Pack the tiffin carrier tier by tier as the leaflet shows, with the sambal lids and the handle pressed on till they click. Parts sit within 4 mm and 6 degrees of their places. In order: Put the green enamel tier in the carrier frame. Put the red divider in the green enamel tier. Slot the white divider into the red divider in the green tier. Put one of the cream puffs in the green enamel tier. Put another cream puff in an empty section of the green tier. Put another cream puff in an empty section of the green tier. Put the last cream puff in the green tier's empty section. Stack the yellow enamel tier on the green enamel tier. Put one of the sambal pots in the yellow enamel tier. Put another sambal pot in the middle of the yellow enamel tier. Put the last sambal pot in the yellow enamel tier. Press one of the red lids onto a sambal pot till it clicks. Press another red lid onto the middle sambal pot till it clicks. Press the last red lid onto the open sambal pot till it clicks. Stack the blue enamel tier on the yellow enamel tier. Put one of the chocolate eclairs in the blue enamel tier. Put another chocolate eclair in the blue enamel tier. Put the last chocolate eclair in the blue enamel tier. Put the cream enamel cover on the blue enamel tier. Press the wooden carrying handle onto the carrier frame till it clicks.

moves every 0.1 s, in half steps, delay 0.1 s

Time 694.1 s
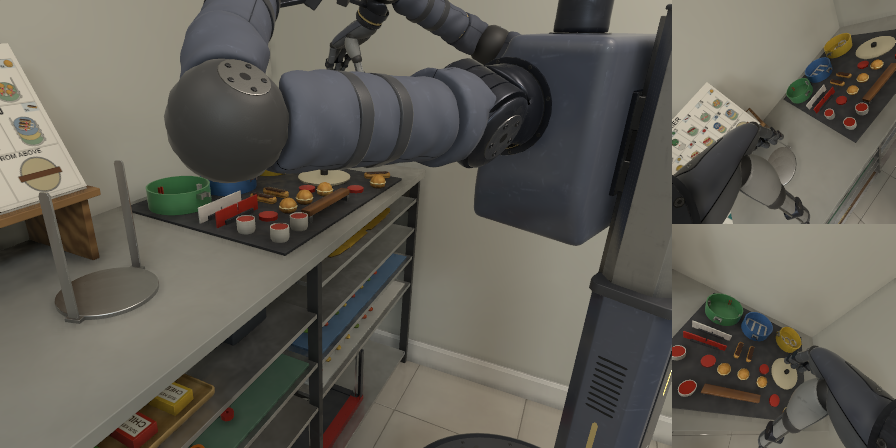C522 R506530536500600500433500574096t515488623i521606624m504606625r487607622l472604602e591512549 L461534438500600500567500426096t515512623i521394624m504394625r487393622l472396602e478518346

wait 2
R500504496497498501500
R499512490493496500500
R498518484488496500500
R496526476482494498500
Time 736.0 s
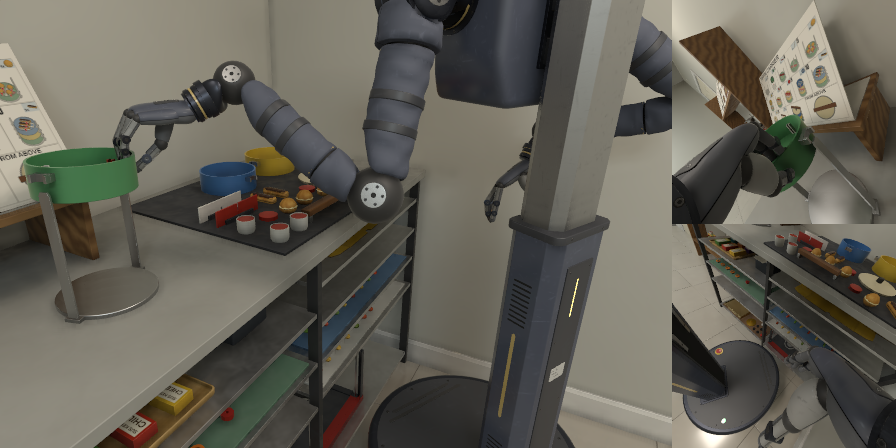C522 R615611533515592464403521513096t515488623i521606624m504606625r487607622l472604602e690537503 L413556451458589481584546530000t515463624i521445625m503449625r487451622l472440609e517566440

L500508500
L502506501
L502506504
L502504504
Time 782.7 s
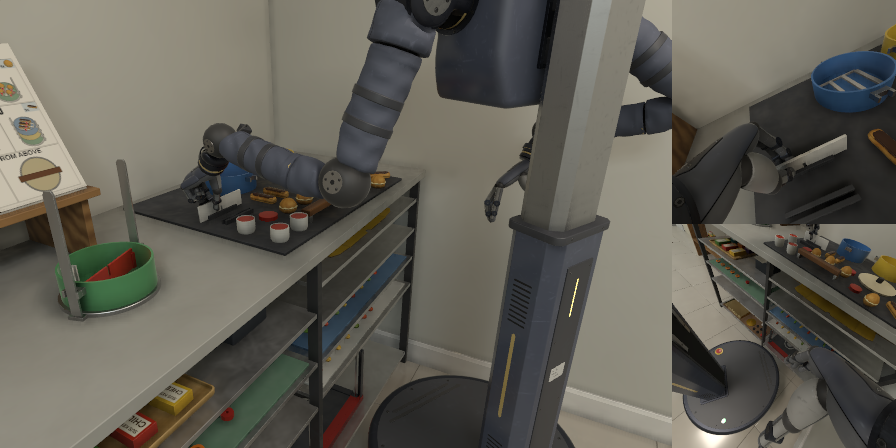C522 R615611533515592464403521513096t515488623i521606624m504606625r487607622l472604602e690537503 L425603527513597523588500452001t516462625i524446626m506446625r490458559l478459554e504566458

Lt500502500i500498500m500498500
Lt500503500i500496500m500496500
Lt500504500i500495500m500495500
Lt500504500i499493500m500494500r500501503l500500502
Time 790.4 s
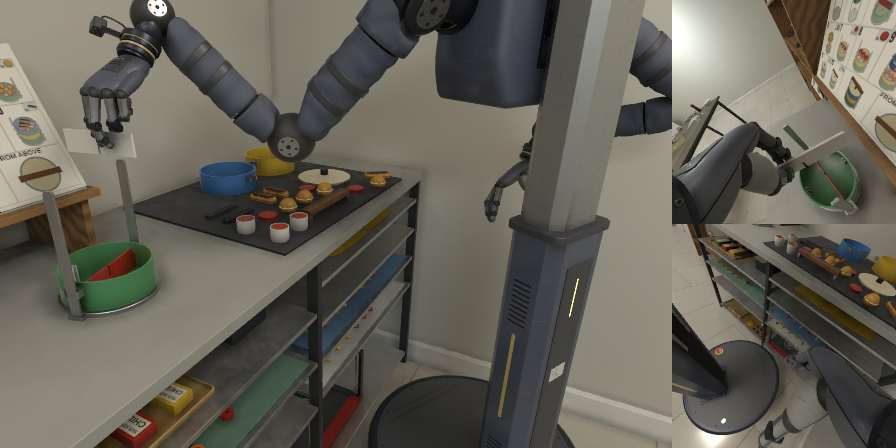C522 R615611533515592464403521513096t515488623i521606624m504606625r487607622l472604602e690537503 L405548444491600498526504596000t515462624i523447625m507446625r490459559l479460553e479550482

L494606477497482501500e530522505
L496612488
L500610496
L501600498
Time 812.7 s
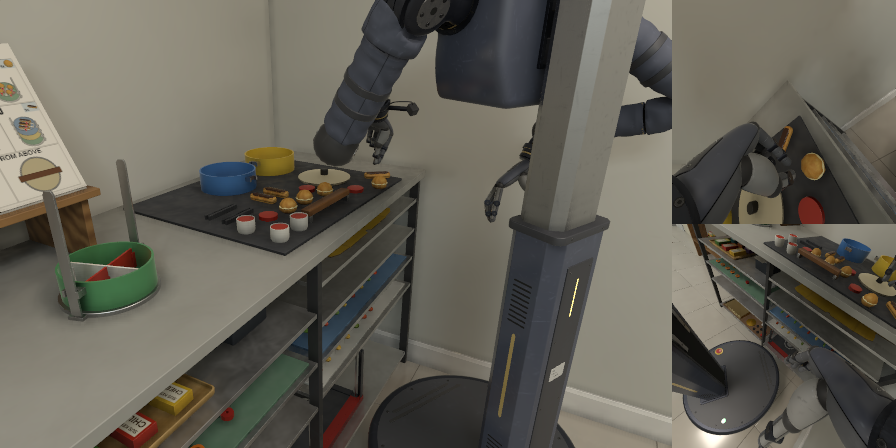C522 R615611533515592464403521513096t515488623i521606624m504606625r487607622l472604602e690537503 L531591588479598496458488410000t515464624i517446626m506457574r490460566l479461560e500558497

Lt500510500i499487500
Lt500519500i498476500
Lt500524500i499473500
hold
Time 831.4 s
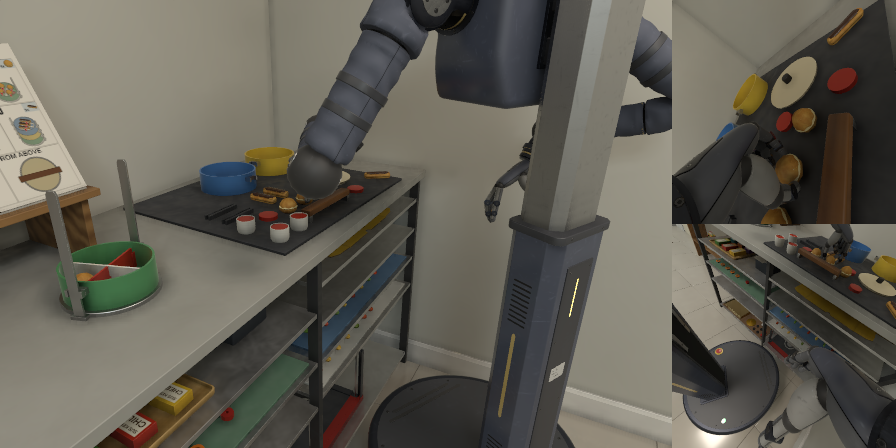C522 R615611533515592464403521513096t515488623i521606624m504606625r487607622l472604602e690537503 L481605553482598500520504402025t515482624i515427626m506457574r490460566l479461559e491559449

Lt500495499i500506498m500500497r500499498l500500498
L500498500r500500497
L500488500t501492499i501507499m500500497r500500497l500500497
L500476500m500500497r500500497
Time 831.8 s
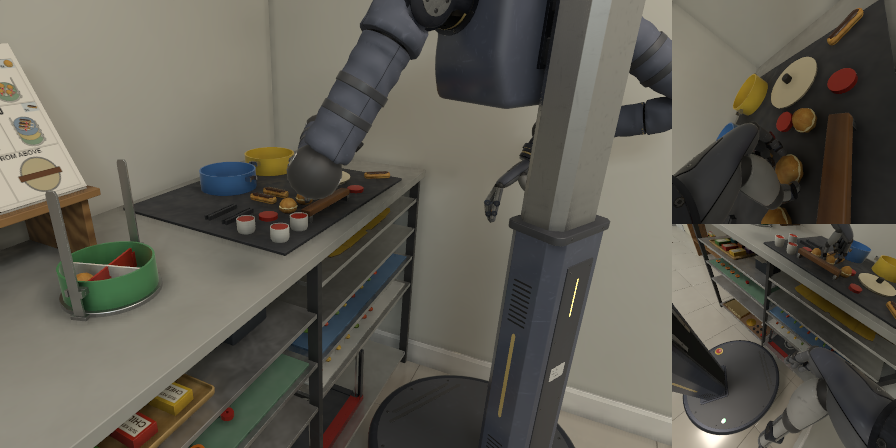C522 R615611533515592464403521513096t515488623i521606624m504606625r487607622l472604602e690537503 L481604553482598500520503402024t515482624i515428625m506457571r490460563l479461557e491559449

L500464500t500492499m500500497l500500498
L500454500
L500452500t500494499m500500497r500499498l500499498
L500458500
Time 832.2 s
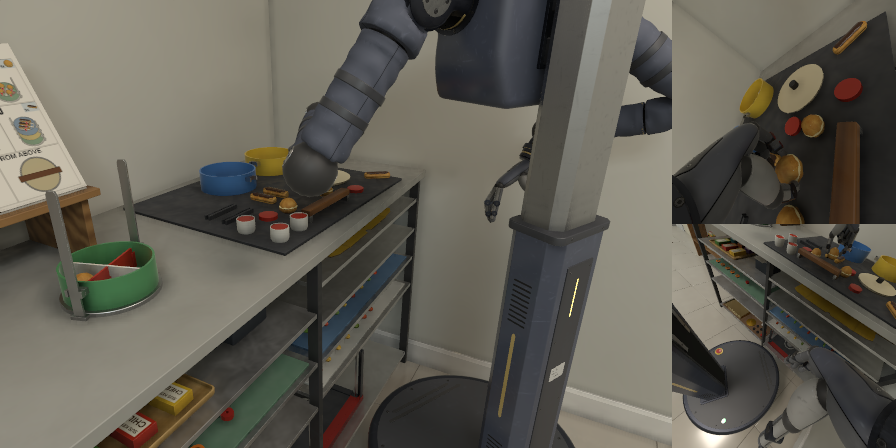C522 R615611533515592464403521513096t515488623i521606624m504606625r487607622l472604602e690537503 L481595553482598500520504402024t515481624i515428625m506457568r490460561l478460555e488558450

L500468500
L500478500
hold
L499496502
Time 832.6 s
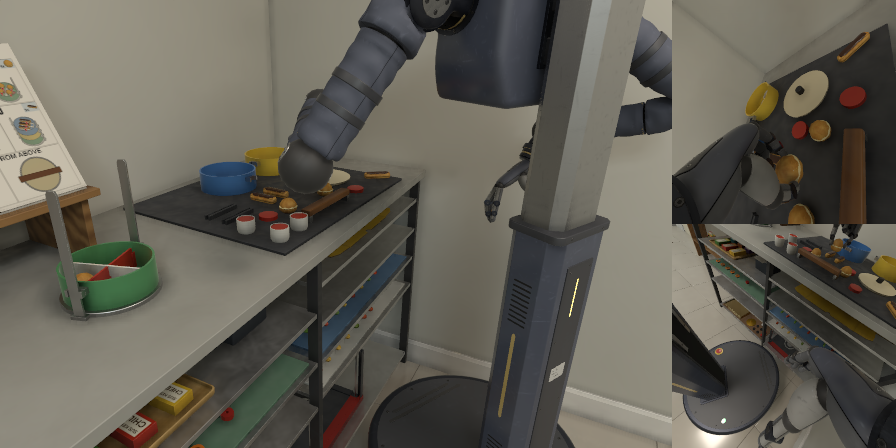C522 R615611533515592464403521513096t515488623i521606624m504606625r487607622l472604602e690537503 L481590553482598500520504402024t515481624i515428625m506457566r490459560l478460554e487557451

hold
hold
hold
Le523516501
Le549530505
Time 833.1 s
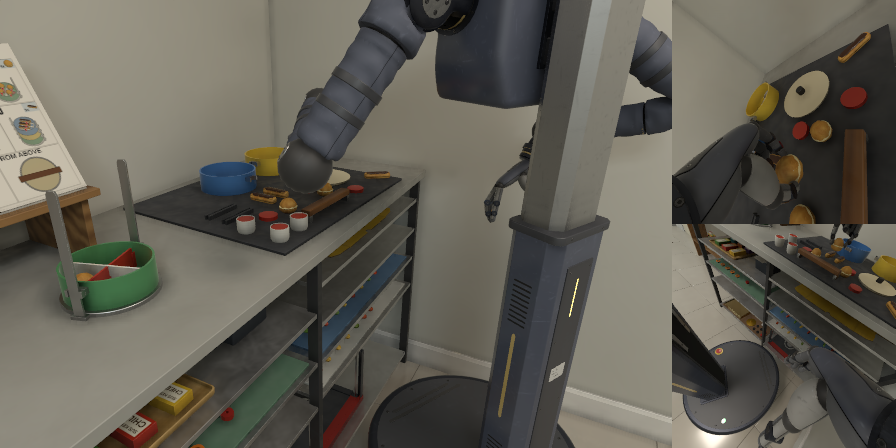C522 R615611533515592464403521513096t515488623i521606624m504606625r487607622l472604602e690537503 L480590553482598500520504402024t515481624i515428625m506457566r490459560l478460554e489558451

Le563536510
Le566534512
Le564530515
Le543518511
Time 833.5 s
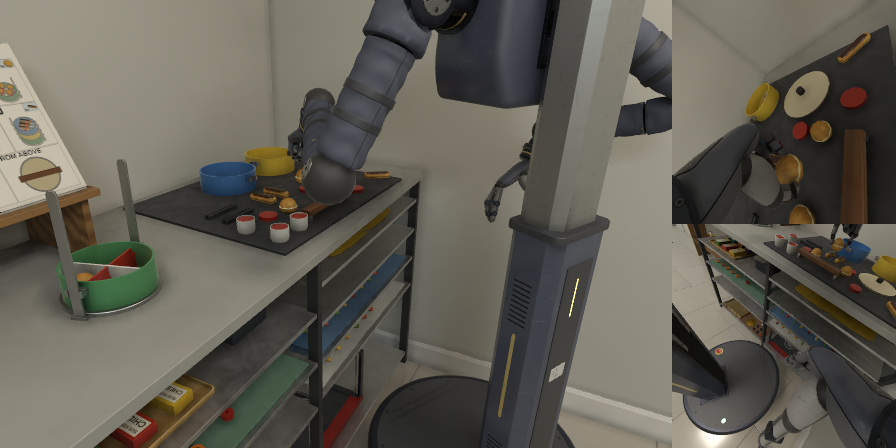C522 R615611533515592464403521513096t515488623i521606624m504606625r487607622l472604602e690537503 L481590553482598500520504402024t515481624i515428625m506457566r490459560l478460554e499564453

hold
hold
L488494485
L477486469500496500500
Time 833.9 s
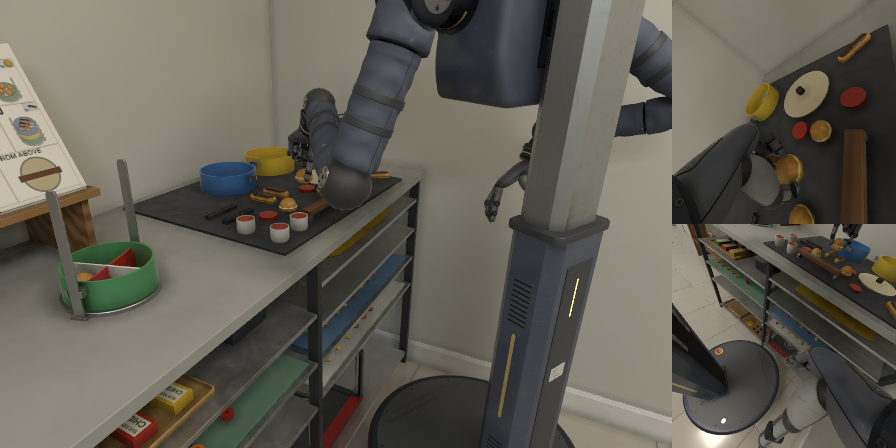C522 R615611533515592464403521513096t515488623i521606624m504606625r487607622l472604602e690537503 L480590553482598500520503402024t515481624i515428625m506457566r490459560l478460554e504565453

L464478448500494500500
L454472432500492500500
L445466419500492500500
L441464414500490500500t501493499i500506499m500499500r499499499
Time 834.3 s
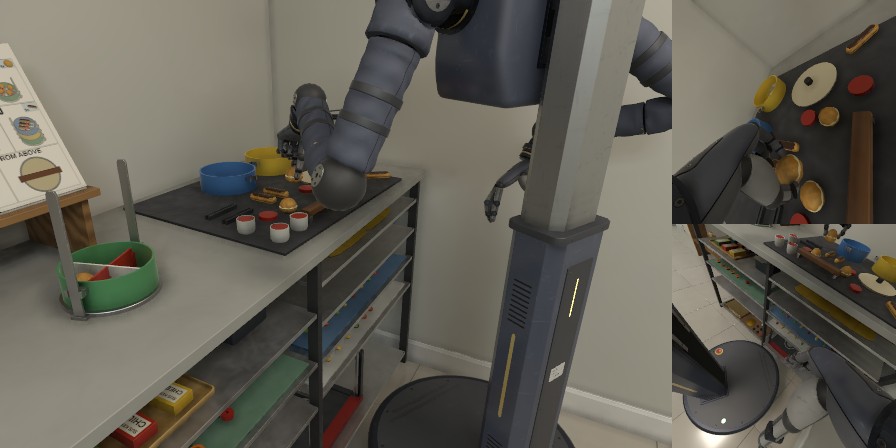C522 R615611533515592464403521513096t515488623i521606624m504606625r487607622l472604602e690537503 L472585541482598499525504403024t515481624i515428625m506457566r490459560l478460554e500561441

L438462412500490500500e486466429
L438462412498490499500e491466432
L439462410498490499500
L439464410500488500500
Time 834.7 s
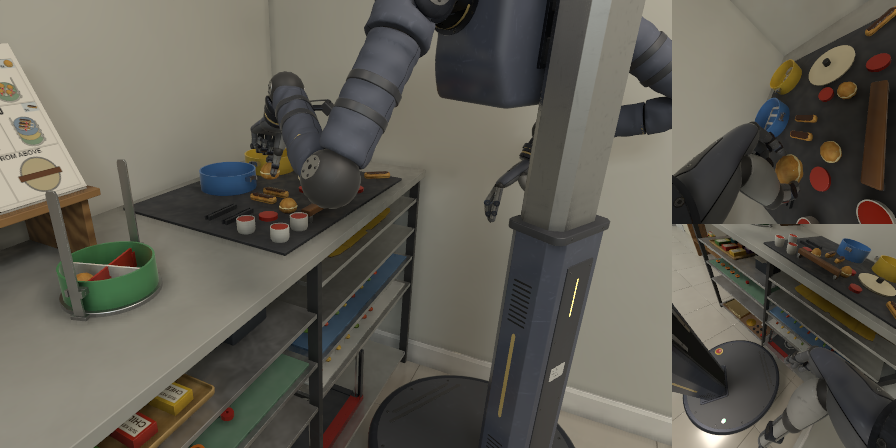C522 R615611533515592464403521513096t515488623i521606624m504606625r487607622l472604602e690537503 L460578524482598498531504405024t515481624i515428625m506456566r490458559l478460554e498555430

L436462411499490502500
L436462411497490501500
L438464412498490499500
L439464410500488500500
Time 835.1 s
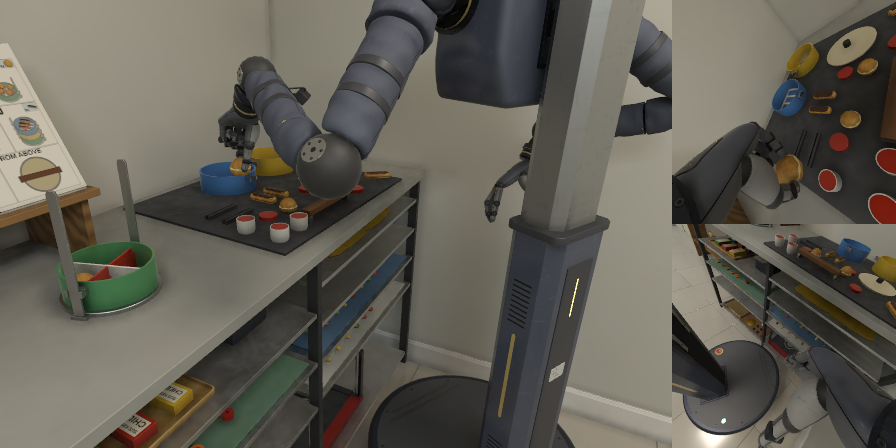C522 R615611533515592464403521513096t515488623i521606624m504606625r487607622l472604602e690537503 L445569503483598497539504408024t515481624i515428625m506456566r490458559l478460554e498545414

L437462409499488502500e511482472
L439462410497490501500
L438464412498490499500
L436462411500490500500
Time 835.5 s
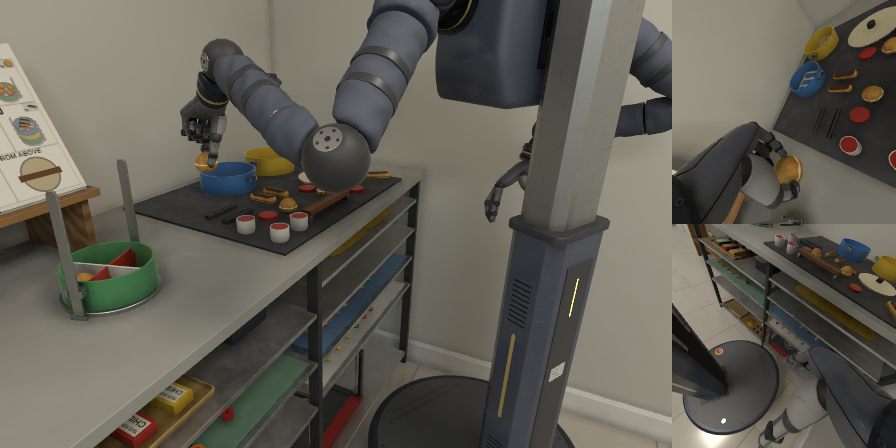C522 R615611533515592464403521513096t515488623i521606624m504606625r487607622l472604602e690537503 L432560483483598495546504411024t515481624i515428625m506456566r490458559l478460554e500541409

L436462411500490500500
L439464410500490500500
L439464410499490502500
L439472413497488501500
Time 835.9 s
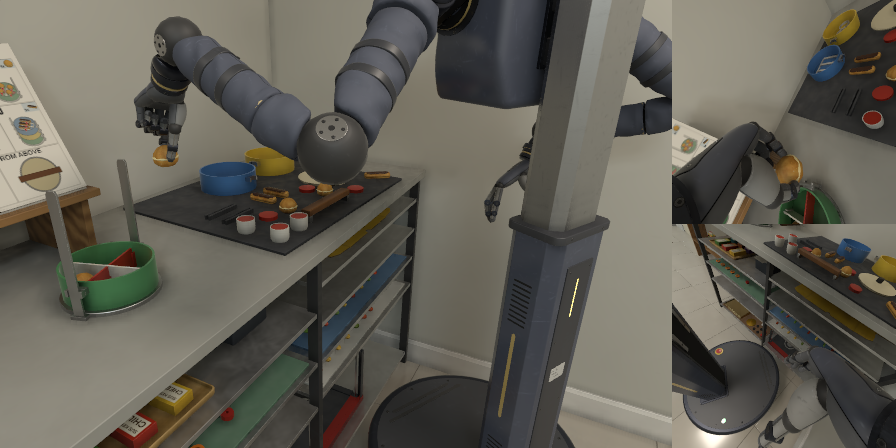C522 R615611533515592464403521513096t515488623i521606624m504606625r487607622l472604602e690537503 L419553464484599495552504415024t515481624i515428625m506456566r490458559l478460554e498537407

L445506424498490499500
L455548437500492500500
L475584462499496502500
L493606486
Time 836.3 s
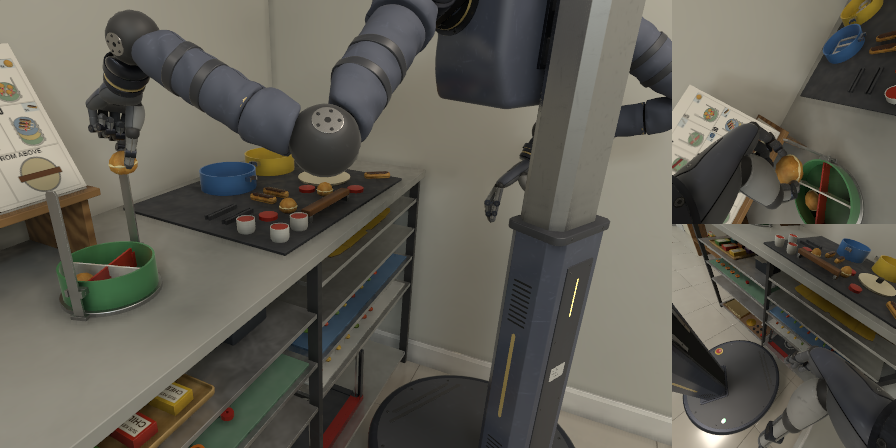C522 R615611533515592464403521513096t515488623i521606624m504606625r487607622l472604602e690537503 L408557449484599494558504419024t515481624i515428625m506456566r490458559l478460554e498538407

L500616500
L502614504
L502602501
L500586500
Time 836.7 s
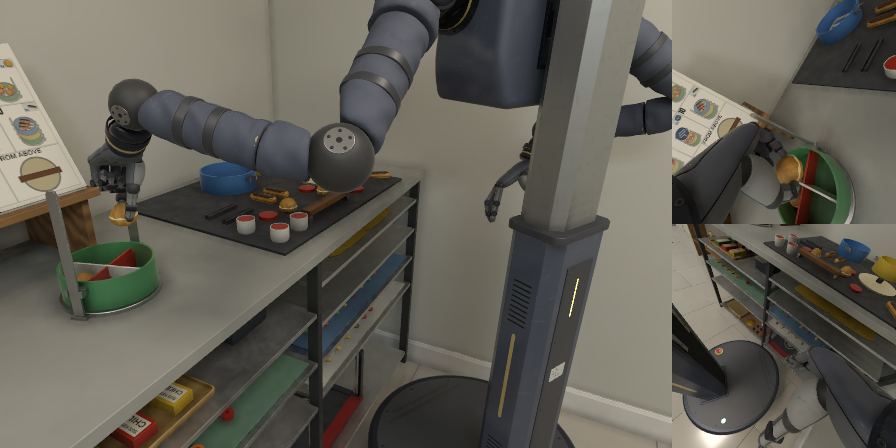C522 R615611533515592464403521513096t515488623i521606624m504606625r487607622l472604602e690537503 L407578448484598493558503418024t515481624i515428625m506456566r490458559l478460554e502543410

L502562501
L502540501
L502520501
hold
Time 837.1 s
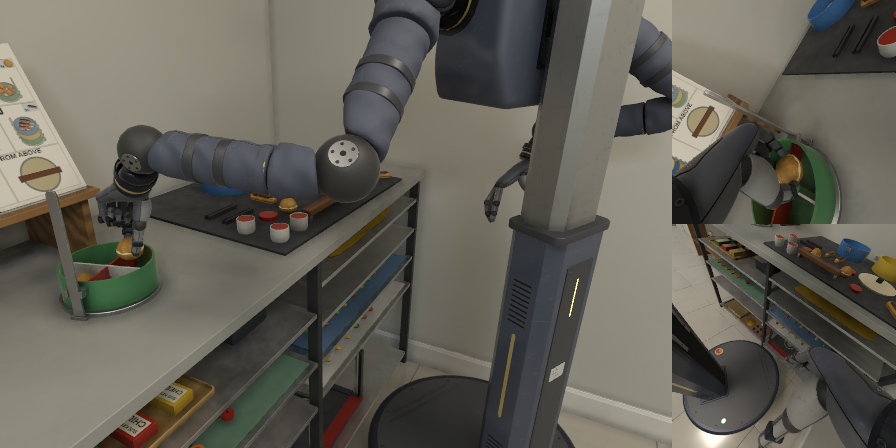C522 R615611533515592464403521513096t515488623i521606624m504606625r487607622l472604602e690537503 L408593448484598493558503418024t515481624i515428625m506456566r490458559l478460554e504548413

Lt499493499
hold
hold
L500510500500498500500
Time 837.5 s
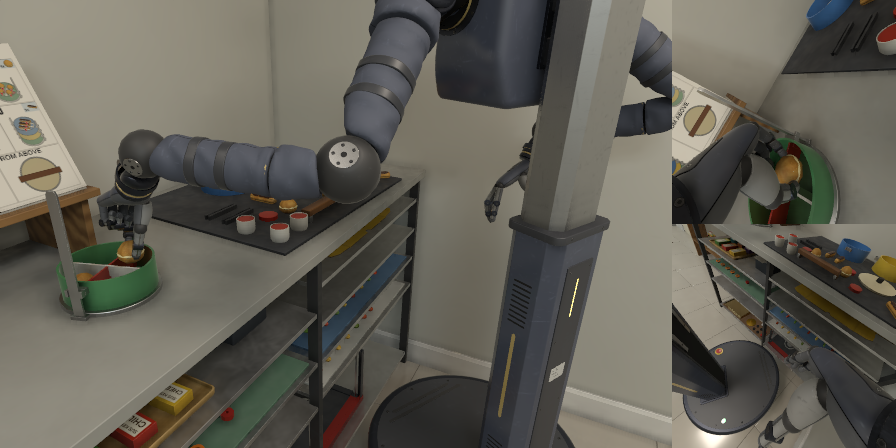C522 R615611533515592464403521513096t515488623i521606624m504606625r487607622l472604602e690537503 L408593448484598493558504418024t514481624i515428625m506456566r490458559l478460554e504548413

L498520499
L497524501
L499522502
L500524500
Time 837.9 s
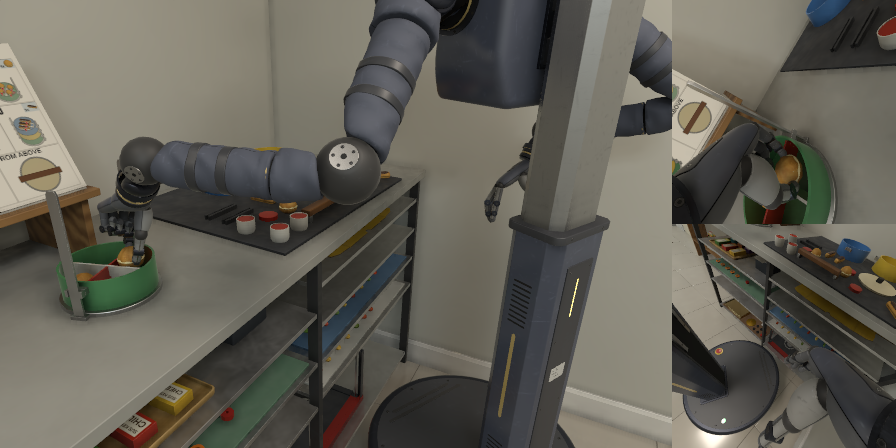C522 R615611533515592464403521513096t515488623i521606624m504606625r487607622l472604602e690537503 L407597448484598493558504419024t514481624i515428625m506456566r490458559l478460554e504549415

L500522500
L500520500
L502518501t501495500i501505500
Lt500498500i500502500
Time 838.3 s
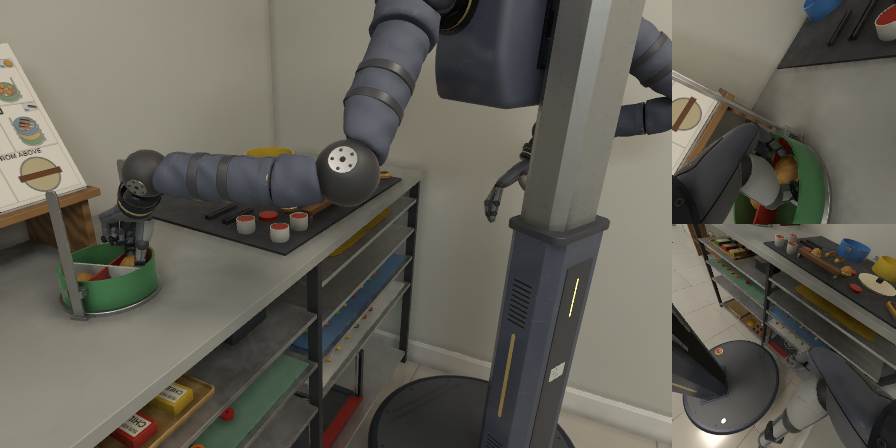C522 R615611533515592464403521513096t515488623i521606624m504606625r487607622l472604602e690537503 L407602448484598493558504419024t514481624i515428625m506456566r490458559l478460554e504550416

L501506498t500501500i500499500
Lt500503500i500498500
hold
hold
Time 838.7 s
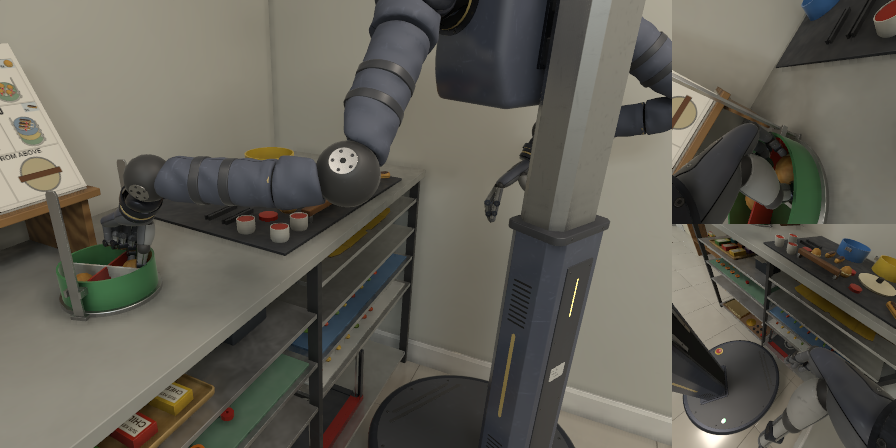C522 R615611533515592464403521513096t515488623i521606624m504606625r487607622l472604602e690537503 L407603448484598493558504419026t515482624i515426626m506456566r490458559l478460554e504550416

Lt499502500
hold
Li500499499
Lt499503499
hold
Li499498500
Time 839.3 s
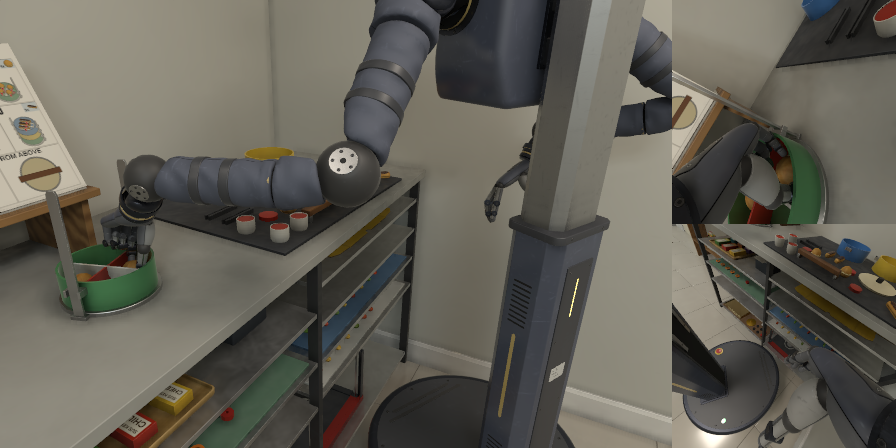C522 R615611533515592464403521513096t515488623i521606624m504606625r487607622l472604602e690537503 L407603449484598493558504419026t515482623i515427625m506456566r490458559l478460554e504550416

Li499497500
Lt498503500
hold
Lt498504501i499497501
hold
L498496499
L498482499
L498464499i500498500
L498440499t499500500
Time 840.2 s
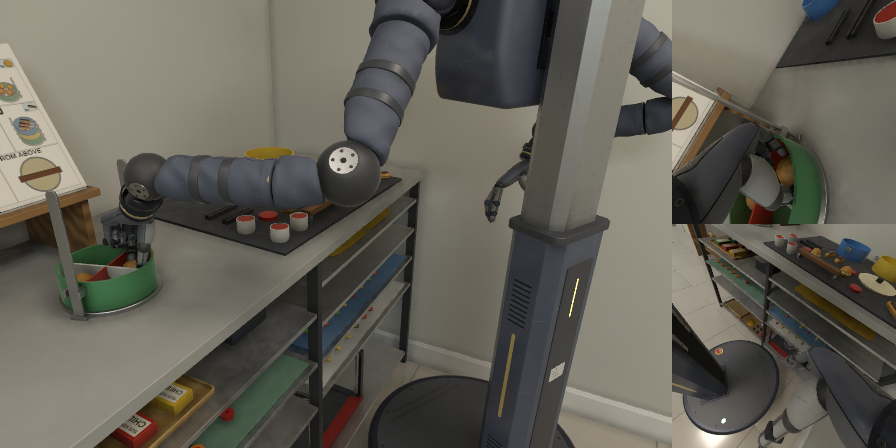C522 R615611533515592464403521513096t515488623i521606624m504606625r487607622l472604602e690537503 L407601448484598493558504419030t513485624i514424626m506456566r490458559l478460554e504549415

L500420500t499504500i500495500
L500402500t501505500i501493500m500501504r500500502l500501502
L503396502t502503500i501495500m500500505l501502503
L511398516501498498500m500500506
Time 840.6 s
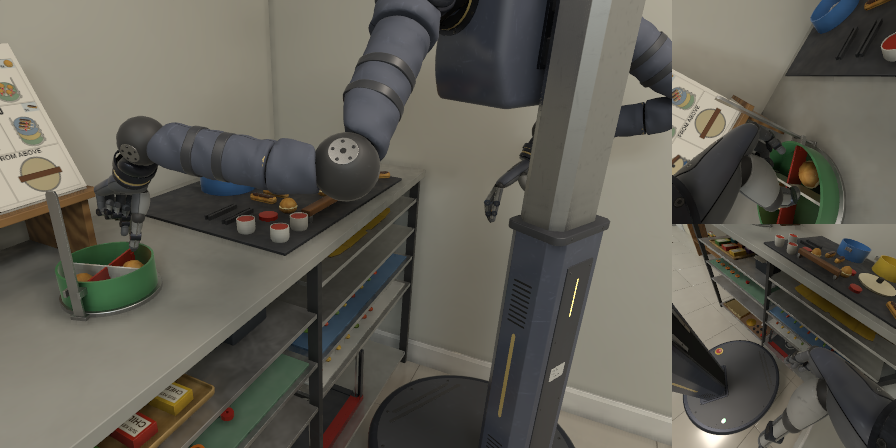C522 R615611533515592464403521513096t515488623i521606624m504606625r487607622l472604602e690537503 L407583448483598493558504419037t513489624i515418626m506456568r490459560l478460555e502544410

L522410536502494497500m500500504r500500502l501501502
L540442559503490495500l500500502
L555478581503488495500m500500501r500500502
L561500590503488495500m500500501r500500502
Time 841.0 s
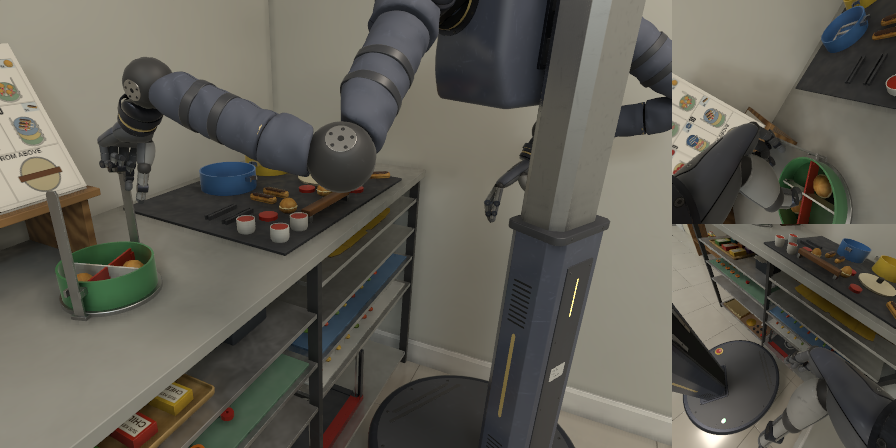C522 R615611533515592464403521513096t515488623i521606624m504606625r487607622l472604602e690537503 L414567457486599493563504422037t515489624i515418626m506456573r490459562l479462558e503543409

L562506592506488494500r500500502l501499501
L563510591506488494500r500500502
L561510590505488496500l500500501
L562508588505488496500r500501501
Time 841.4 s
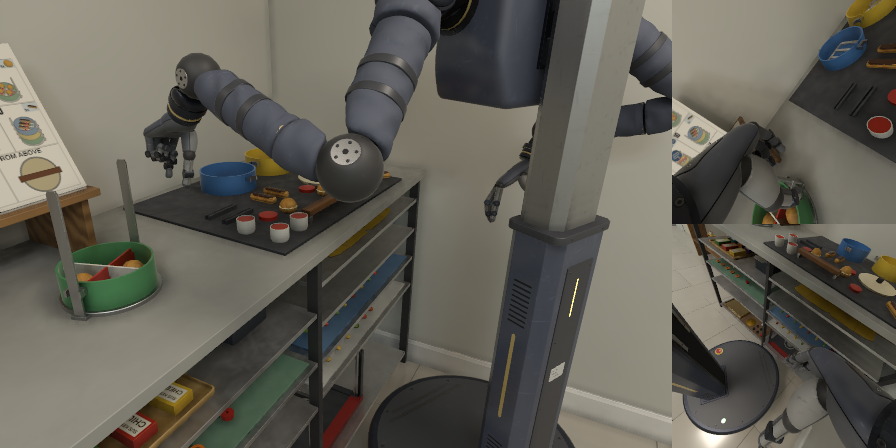C522 R615611533515592464403521513096t515488623i521606624m504606625r487607622l472604602e690537503 L427568477490599495570504428037t515489624i515417626m506456574r490459565l479461559e505549414

L561508590506486494500
L561508590506486494500r500501501
L563508591505488496500
L564508589505488496500e505538563
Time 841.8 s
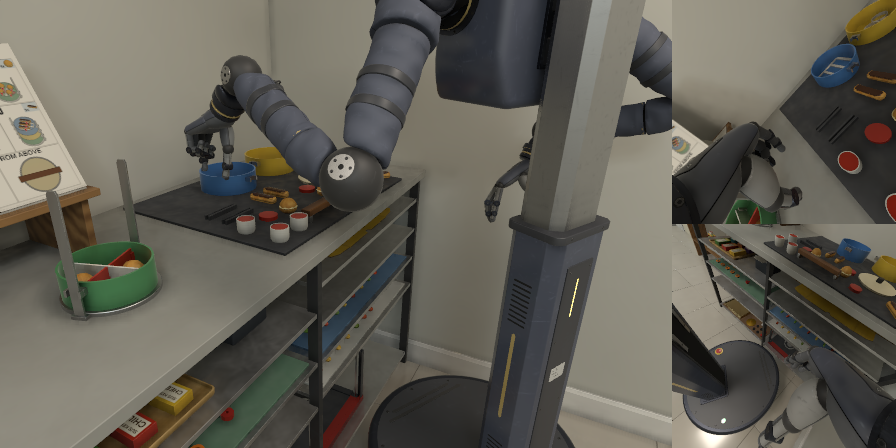C522 R615611533515592464403521513096t515488623i521606624m504606625r487607622l472604602e690537503 L441570496493600498577504436037t515489624i515417626m506456574r490460566l478461559e506556424

L562510588505488496500e509540570
L562508588505488496500
L564508589505488496500
L563508591507488497500
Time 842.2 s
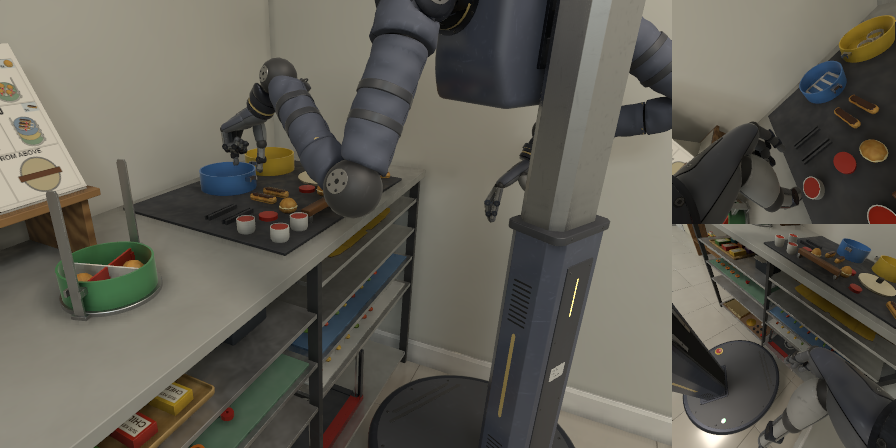C522 R615611533515592464403521513096t515488623i521606624m504606625r487607622l472604602e690537503 L453572513495600501582504443037t515489624i515417626m506456574r490460566l478461559e507562435

L561510590507488497500
L562510588505488496500
L564508589505488496500
L564508589507488497500e517510573
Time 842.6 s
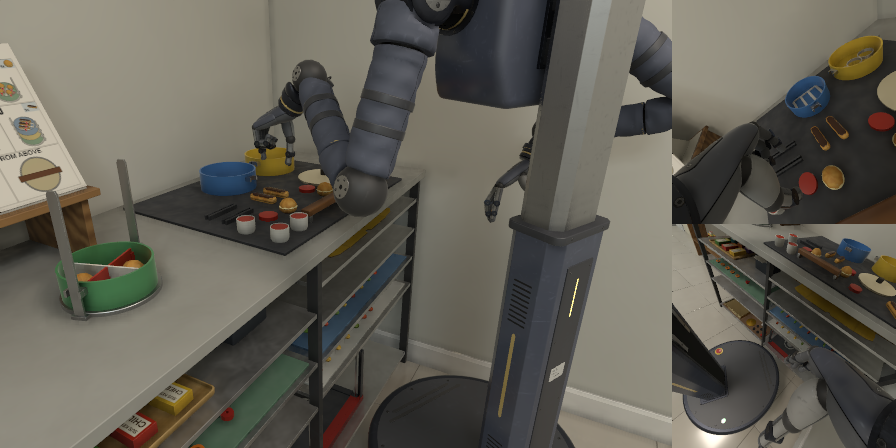C522 R615611533515592464403521513096t515488623i521606624m504606625r487607622l472604602e690537503 L468574535498600505588504452037t515489624i515417626m506456574r490460566l478461559e514569457

L564508589507488497500e487500561
L562508588507488497500e466492559
L561510587507488497500e461486563
L559520586507488497500e484488566
